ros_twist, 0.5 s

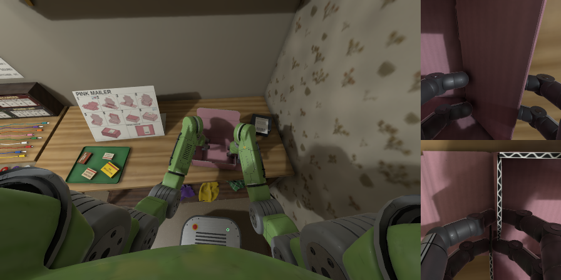R 491 -111 33, 11 0 -99, 1 100 0, 0, tips 19 0 141, 18 14 142, -18 7 140, -18 -7 140. L 529 106 37, 17 -1 -99, 4 100 0, 43, tips 18 28 131, 18 -30 132, -18 -28 131, -18 28 131. Base. Camera 102 5 781, 54 4 -84, 7 -100 0

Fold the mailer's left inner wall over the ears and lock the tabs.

right_twist: {linear: {x: 0.000, y: 0.000, z: 0.000}, angular: {x: 0.00, y: 0.00, z: 0.00}}
right_gripper: {position: 0.000}
right_thumb: {thumb_x: 0.000, thumb_y: 0.000, thumb_z: 0.000}
right_index: {index_x: 0.000, index_y: 0.000, index_z: 0.000}
right_middle: {middle_x: 0.000, middle_y: 0.000, middle_z: 0.000}
right_ring: {ring_x: 0.000, ring_y: 0.000, ring_z: 0.000}
left_twist: {linear: {x: 0.001, y: 0.006, z: -0.003}, angular: {x: 0.00, y: 0.04, z: 0.00}}
left_gripper: {position: 0.041}
left_thumb: {thumb_x: 0.000, thumb_y: -0.005, thumb_z: 0.000}
left_index: {index_x: 0.000, index_y: -0.004, index_z: -0.001}
left_middle: {middle_x: 0.000, middle_y: 0.009, middle_z: 0.001}
left_ring: {ring_x: 0.000, ring_y: -0.010, ring_z: 0.001}
cmd_vel: {linear: {x: 0.000, y: 0.000}, angular: {z: 0.000}}
